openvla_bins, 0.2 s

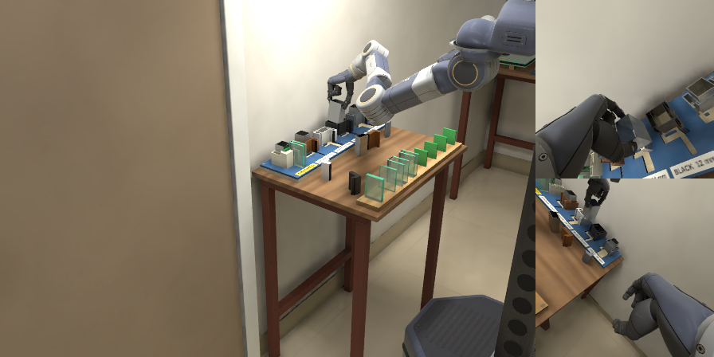R 653 -351 2129, 4 89 46, -90 -17 40, 25, tips 15 19 124, 15 75 126, 7 43 74, -10 40 66, -21 39 59. L 248 -267 2058, -11 90 43, 79 34 -51, 27, tips 15 -17 124, 16 -74 125, 6 -45 63, -10 -43 56, -22 -41 51. Base. Camera 880, -3 -88 -46

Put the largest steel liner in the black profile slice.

128 128 128 128 128 128 67 128 128 128 128 128 128 128 128 128 128 128 128 128 128 128 135 116 154 127 131 133 31 128 128 128 128 128 128 128 128 128 128 128 128 128 128 128 128 128 128
